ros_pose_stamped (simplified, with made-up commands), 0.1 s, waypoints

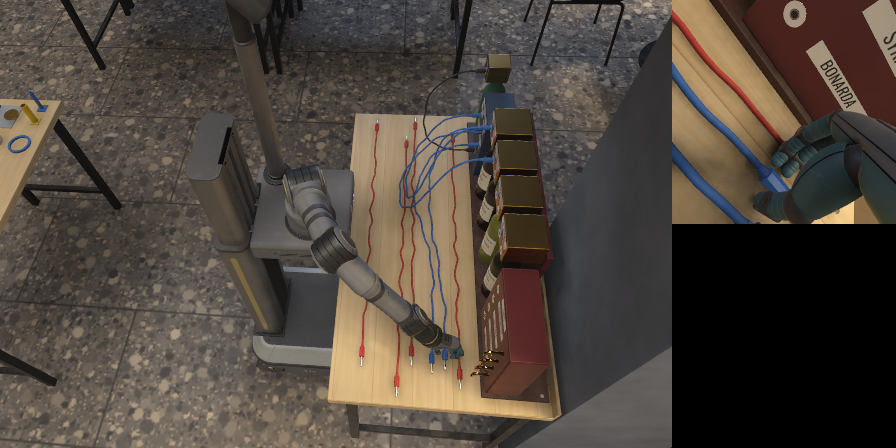R 466 -315 13, 0 -14 -99, 100 -3 0, 25, tips 13 21 105, 18 57 105, 3 58 105. Base. Camera 270 -794 1476, -9 52 -85, 100 8 -5
pose: {position: {x: 0.4656, y: -0.3147, z: 0.0126}, orientation: {x: 0.715, y: 0.695, z: -0.048, w: 0.049}}
gripper: {position: 0.0246}
thumb: {thumb_x: 0.0128, thumb_y: 0.0205, thumb_z: 0.1046}
index: {index_x: 0.0178, index_y: 0.0575, index_z: 0.1047}
middle: {middle_x: 0.0035, middle_y: 0.0579, middle_z: 0.1051}
base: {forward: 0.0000, left: 0.0000, turn_left: 0.000}

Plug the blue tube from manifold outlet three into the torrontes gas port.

pose: {position: {x: 0.4652, y: -0.3147, z: 0.0105}, orientation: {x: 0.715, y: 0.696, z: -0.053, w: 0.049}}
gripper: {position: 0.0116}
thumb: {thumb_x: 0.0128, thumb_y: 0.0277, thumb_z: 0.1046}
index: {index_x: 0.0178, index_y: 0.0513, index_z: 0.1053}
middle: {middle_x: 0.0035, middle_y: 0.0505, middle_z: 0.1052}
base: {forward: 0.0000, left: -0.0010, turn_left: 0.000}
